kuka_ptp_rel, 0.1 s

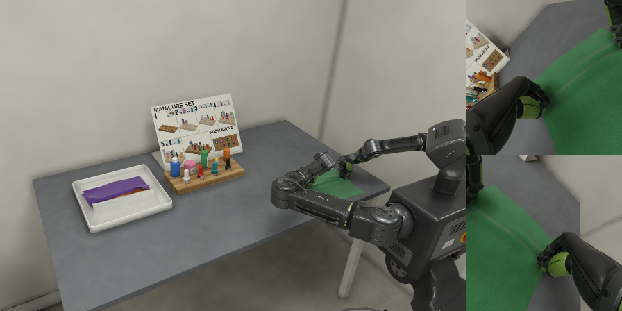R joints 96 40 -101 108 56 -67 73, 530 -128 17, 0 0 -100, 100 8 0, 0, tips 15 39 125, 22 51 126, 4 50 125, -13 47 122, -27 49 109. L joints 87 33 -90 105 52 -76 72, 529 81 15, 0 0 -100, -100 8 0, 0, tips 16 -50 122, 21 -60 125, 4 -48 124, -13 -50 122, -27 -53 110. Torso joints 277. Base. Camera -488 1033 967, 75 -42 -51, -46 -89 5

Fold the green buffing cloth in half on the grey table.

; hold
